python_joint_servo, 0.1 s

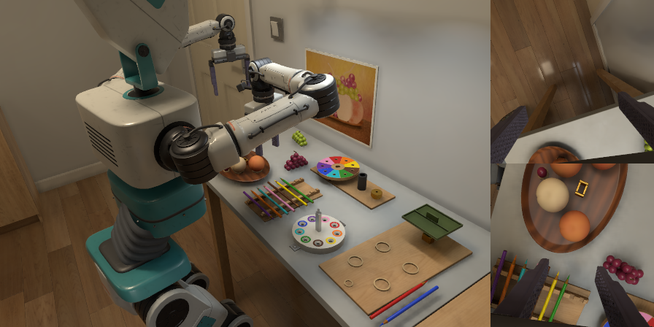R joints 103 19 -95 97 -78 88 -16, 429 -36 122, 1 0 -100, 100 6 1, 66. L joints 109 35 -103 53 -77 99 -95, 589 340 195, 0 0 -100, 93 -36 0, 128. Torso joints 299. Base. Camera -291 -864 702, 52 69 -50, 76 -64 -9
right.servo_j([1.795, 0.338, -1.659, 1.701, -1.370, 1.529, -0.277])
right.gripper.move(0.066)
left.servo_j([1.904, 0.619, -1.790, 0.920, -1.343, 1.720, -1.650])
left.gripper.move(0.128)
torso.move(0.299)
base.move(0.000, 0.000, 0.000)

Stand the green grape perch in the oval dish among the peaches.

right.servo_j([1.806, 0.485, -1.655, 1.764, -1.364, 1.560, -0.331])
right.gripper.move(0.030)
